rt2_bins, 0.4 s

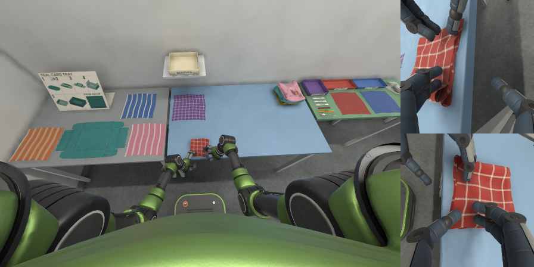R 451 -59 786, 34 54 -77, 90 5 43, 17, tips 0 -18 146, 12 16 146, -12 16 147. L 421 24 748, 55 -52 -65, -76 1 -65, 77, tips 0 47 146, 12 -46 147, -12 -48 147. Base. Camera 97 -3 1731, 48 -2 -88, -4 -100 0

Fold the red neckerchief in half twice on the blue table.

0 128 128 126 128 128 128 217 128 127 128 128 128 128 128 128 128 128 128 128 128 128 128 104 128 128 128 128 128 128 128 130 128 128 128 128
